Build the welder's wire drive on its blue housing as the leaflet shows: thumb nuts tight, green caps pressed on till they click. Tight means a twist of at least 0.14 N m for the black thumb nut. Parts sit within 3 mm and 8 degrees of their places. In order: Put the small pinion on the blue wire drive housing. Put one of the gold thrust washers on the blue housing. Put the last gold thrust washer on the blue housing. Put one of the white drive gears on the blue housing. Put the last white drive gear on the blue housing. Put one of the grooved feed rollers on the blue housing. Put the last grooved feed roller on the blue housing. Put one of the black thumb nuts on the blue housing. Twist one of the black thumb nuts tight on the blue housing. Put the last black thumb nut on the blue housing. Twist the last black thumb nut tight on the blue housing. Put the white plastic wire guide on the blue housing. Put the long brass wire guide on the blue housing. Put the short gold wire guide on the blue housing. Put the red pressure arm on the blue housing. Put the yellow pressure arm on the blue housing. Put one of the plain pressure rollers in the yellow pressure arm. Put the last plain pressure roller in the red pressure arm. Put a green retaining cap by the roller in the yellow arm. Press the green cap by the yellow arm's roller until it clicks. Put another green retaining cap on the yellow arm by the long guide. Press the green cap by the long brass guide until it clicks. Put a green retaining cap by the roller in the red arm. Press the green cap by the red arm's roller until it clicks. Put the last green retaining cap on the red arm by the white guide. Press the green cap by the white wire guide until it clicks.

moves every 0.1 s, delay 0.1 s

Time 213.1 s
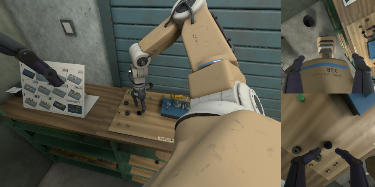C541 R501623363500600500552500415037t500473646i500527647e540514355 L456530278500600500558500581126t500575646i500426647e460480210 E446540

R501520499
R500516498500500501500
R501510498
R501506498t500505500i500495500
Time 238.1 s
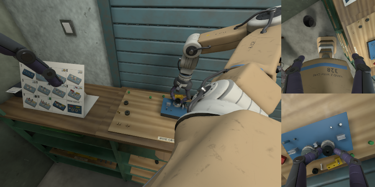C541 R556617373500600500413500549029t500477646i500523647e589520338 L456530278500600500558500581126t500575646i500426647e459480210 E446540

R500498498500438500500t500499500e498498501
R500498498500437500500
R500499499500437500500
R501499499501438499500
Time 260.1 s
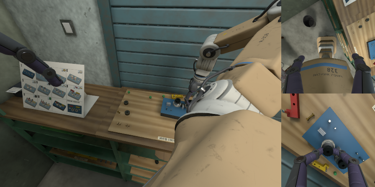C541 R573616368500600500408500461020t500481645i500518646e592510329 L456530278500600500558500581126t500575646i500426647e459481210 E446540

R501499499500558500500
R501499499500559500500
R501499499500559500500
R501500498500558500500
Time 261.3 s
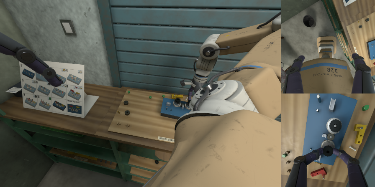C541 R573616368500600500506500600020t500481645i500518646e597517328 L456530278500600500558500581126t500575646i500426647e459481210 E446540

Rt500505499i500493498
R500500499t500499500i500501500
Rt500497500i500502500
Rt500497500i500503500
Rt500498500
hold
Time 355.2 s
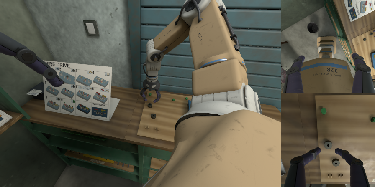C541 R517623378500600500597500476038t500472646i500527646e547511353 L456530278500600500558500581126t500575646i500426647e460480210 E446540

hold
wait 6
R501508499
R501517499
R501519499
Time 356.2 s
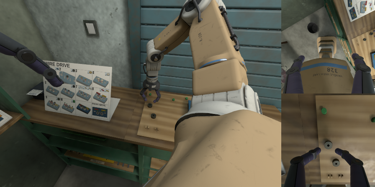C541 R517624379500600500597500476038t500472646i500527646e547512354 L456530278500600500558500581126t500575646i500426647e460480210 E446540

R501516499
R501511498
R500506498t500505500i500495500
R500502498
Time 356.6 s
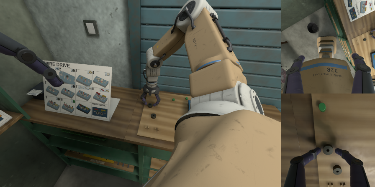C541 R518631379500600500597500476038t500472646i500527646e545517356 L456530278500600500558500581126t500575646i500426647e460480210 E446540

R500500499t500505500
Rt500505500i500495500
Rt500505500i500495500
Rt500501500i500499500
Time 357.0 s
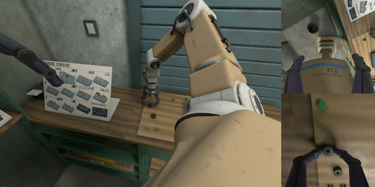C541 R517632379500600500597500476027t500478646i500522647e545517356 L456530278500600500558500581126t500575646i500426647e460480210 E446540

Rt500503499i500494498
Rt500508497i500488496
Rt500511496i500484494
hold
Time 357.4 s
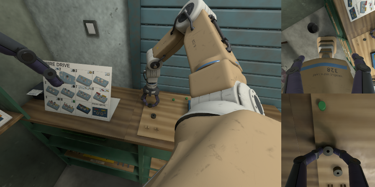C541 R518632379500600500597500476024t500479646i500520646e545517356 L456530278500600500558500581126t500575646i500426647e460480210 E446540

Rt500511496i500484494
R501497498
R504491497
R511484496
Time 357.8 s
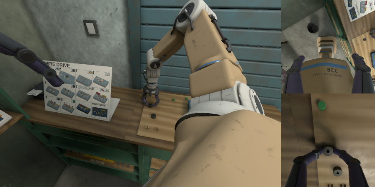C541 R518632378500600500597500476023t500480646i500520646e545517356 L456530278500600500558500581126t500575646i500426647e460480210 E446540

R525481493
R539483489
R550483485
R555483483500501499500e539483479
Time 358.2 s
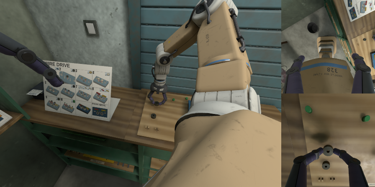C541 R530626376499600500597501476023t500480646i500520646e556512353 L456530278500600500558500581126t500575646i500426647e460480210 E446540

R557482482e532479475
R559482483499501499500e527477472
R559482483499501500500e523478471
R560482482e520480470
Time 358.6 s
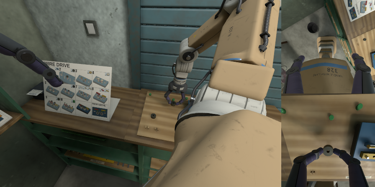C541 R553619369499600500597501475023t500480645i500520646e571504342 L456530278500600500558500581126t500575646i500426647e459480210 E446540

R560481482500501499500
R559482482500502499500
R553485485
R548488486
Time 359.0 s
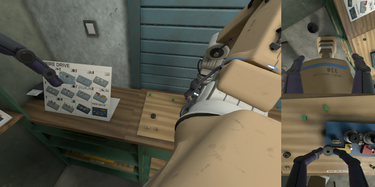C541 R577612363499600500596501473023t500480645i500520646e579496329 L456530278500600500558500581126t500575646i500426647e459481210 E446540

R538495489
R527502491
R515507495
R506508497
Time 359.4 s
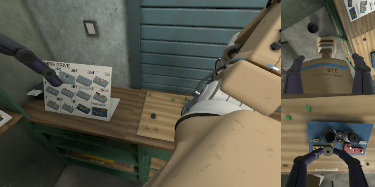C541 R591612359499600500596501473023t500480645i500520646e583495324 L456530278500600500558500581126t500575646i500426647e459481210 E446540

hold
hold
hold
hold
hold
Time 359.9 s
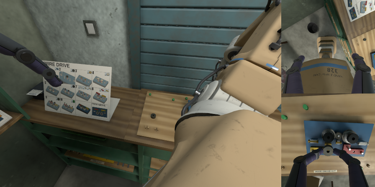C541 R592613359500600500596500473023t500480645i500520646e584496325 L456530278500600500558500581126t500575646i500426647e459481210 E446540

R500499499
hold
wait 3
R500500499
R500502500
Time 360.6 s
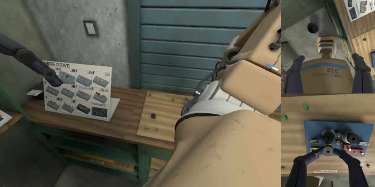C541 R592614359500600500596500473023t500480645i500520646e584497325 L456530278500600500558500581126t500575646i500426647e459481210 E446540

R500504499
R500504499
R500504498
R500504499
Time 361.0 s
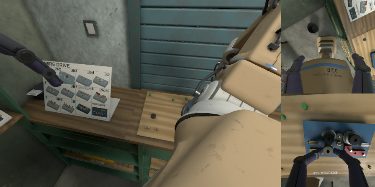C541 R592616359500600500596500473023t500480645i500520646e584498326 L456530278500600500558500581126t500575646i500426647e459481210 E446540

R500504499
R500504498
R500504498
R500505499
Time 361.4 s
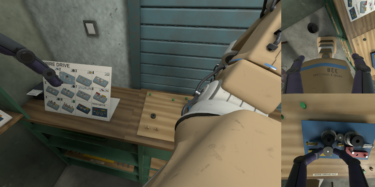C541 R592618359500600500596500473023t500480645i500520646e585500327 L456530278500600500558500581126t500575646i500426647e459481210 E446540

R500505499
R500503499
hold
hold
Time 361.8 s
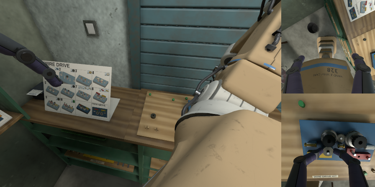C541 R592620359500600500596500473023t500480645i500520646e585501328 L456530278500600500558500581126t500575646i500426647e459481210 E446540

Rt500505499i500492498
Rt500499500i500499500
Rt500498500i500502500
Rt500496500i500504500
R500498498
hold
Rt500499500i500502500
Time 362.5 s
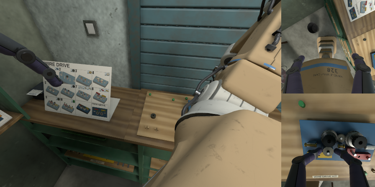C541 R592620359500600500596500473031t500475646i500524646e585501328 L456530278500600500558500581126t500575646i500426647e459481210 E446540

Rt500499500
Rt500499500
R500497499t500499500i500501500
R500491499t500499500
R500481498
R498475498t500498500i500502500
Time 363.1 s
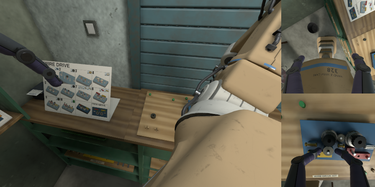C541 R592619359500600500596500473035t500474646i500526646e585500328 L456530278500600500558500581126t500575646i500426647e459481210 E446540

R492476498
R480484499
R465495498
R452504498
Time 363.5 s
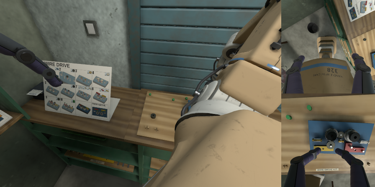C541 R588611359500600500596500473038t500472646i500527646e582494324 L456530278500600500558500581126t500575646i500426647e459481210 E446540

R443508498500499500500
R440509498
R438509497500499501500
R437509497500499501500
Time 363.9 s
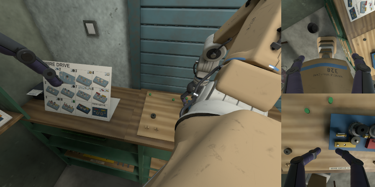C541 R566614359501600500597499474039t500472646i500527646e576495330 L456530278500600500558500581126t500575646i500426647e459481210 E446540

R439509498
R440509498500499501500e471517530
R444508498e467515526
R452507498500499501500
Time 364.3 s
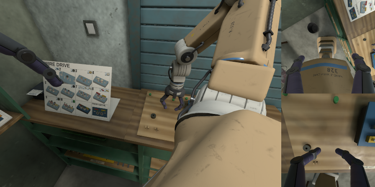C541 R540618358501600500597499475039t500472646i500527646e566501342 L456530278500600500558500581126t500575646i500426647e459481210 E446540

R460505497
R471504497
R483504498
R491503499
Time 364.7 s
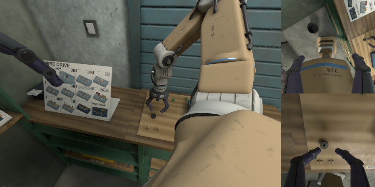C541 R524621357501600499597499476039t500472646i500527646e554505349 L456529278500600500558500581126t500575646i500426647e460480210 E446540

hold
hold
hold
hold
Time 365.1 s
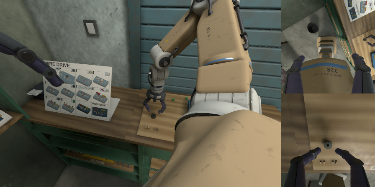C541 R521623358500600499597500476039t500472646i500527646e552506350 L456529278500600500558500581126t500575646i500426647e460480210 E446540

hold
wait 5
R500507499
R500517500501499500500
R500520500
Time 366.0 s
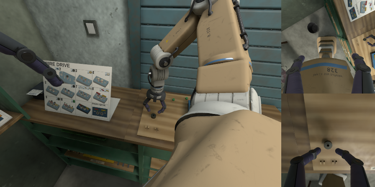C541 R521624358500600500597500476039t500472646i500527646e552507351 L456529278500600500558500581126t500575646i500426647e459480210 E446540

R500516499
R501510498
R501505498t500505500i500495500
R500502499
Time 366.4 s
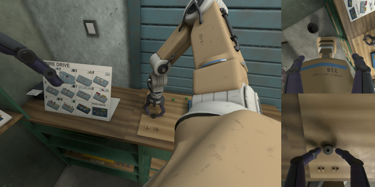C541 R521631358500600500597500477039t500472646i500527646e550513354 L456529278500600500558500581126t500575646i500426647e460480210 E446540

R500501499
Rt500505500i500495500
Ri500496500
Rt500505500i500496500
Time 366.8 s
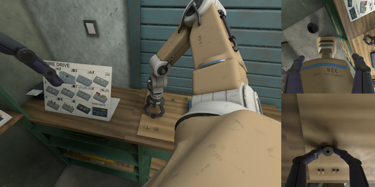C541 R521632358500600500597500477028t500478646i500522646e549514354 L456529278500600500558500581126t500575646i500426647e460480210 E446540

Rt500501500i500499500
Rt500505498i500493497
Rt500509496i500487495
Rt500511496i500484494
hold
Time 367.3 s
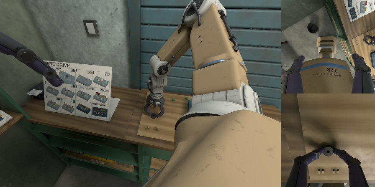C541 R521632358500600500597500477023t500480646i500520646e549514354 L456529278500600500558500581126t500575646i500426647e460480210 E446540

R501497498i500484495
R505490498
R513483498
R530480498500501500500
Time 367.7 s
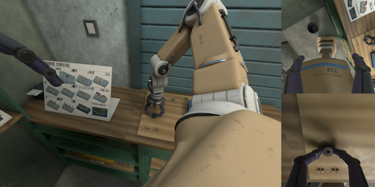C541 R522631358500600500597500477022t500480646i500520646e551513354 L456529278500600500558500581126t500575646i500426647e460480210 E446540

R546481497e538483481
R558481496e539477473
R562480496500501499500
R565479495
